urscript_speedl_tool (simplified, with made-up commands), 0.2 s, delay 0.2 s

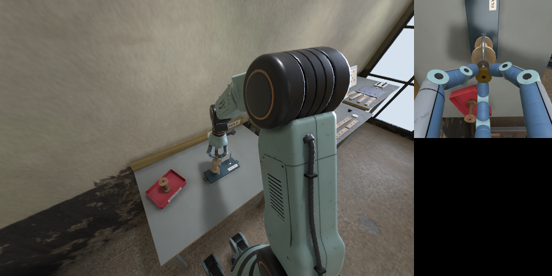R 50 550 467, -1 100 1, 0 1 -100, 18, tips 0 -16 146, 15 9 146, -15 9 146. Base. Head -32 43. Camera 735, 0 68 73, 100 0 0

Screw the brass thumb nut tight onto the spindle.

speedl(in_tool([0.000, -0.001, 0.025, 0.00, 0.00, 0.00]), a=5)
rq_move(250)
set_thumb([0.000, 0.000, 0.000])
set_index([0.000, 0.000, 0.000])
set_middle([0.000, 0.000, 0.000])
set_base([0.000, 0.000, 0.00])
set_head([0.00, 0.00])
